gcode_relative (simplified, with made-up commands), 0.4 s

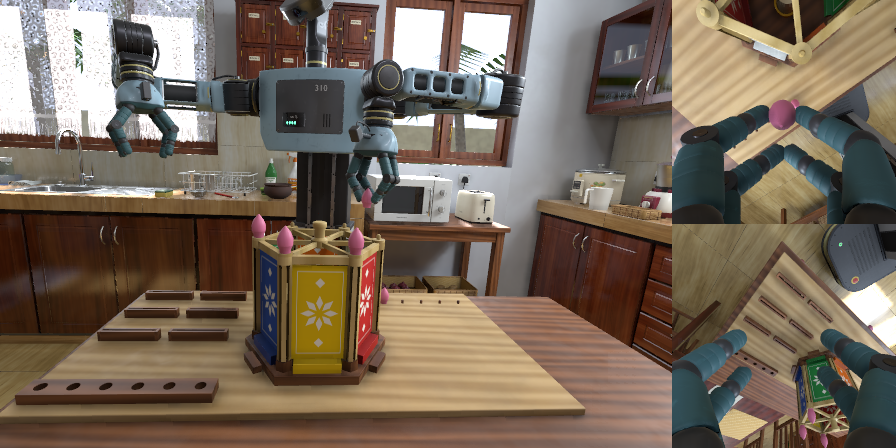R 444 -256 343, 10 13 -99, -82 57 0, 60, tips 19 -38 131, 19 38 131, -19 38 131, -19 -38 131. L 389 213 270, 6 -2 -100, -41 -91 0, 17, tips 19 15 130, 19 -18 131, -19 -6 127, -19 6 127. Base. Camera 1070 273 347, -96 -18 -20, -20 98 4

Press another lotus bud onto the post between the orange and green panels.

T1 G91 G1 X0.3 Y-0.7 Z-0.3 A0.0 B0.0 C0.0 S60.8
T2 G91 G1 X40.3 Y-84.9 Z-2.7 A0.0 B0.0 C0.0 S2.1
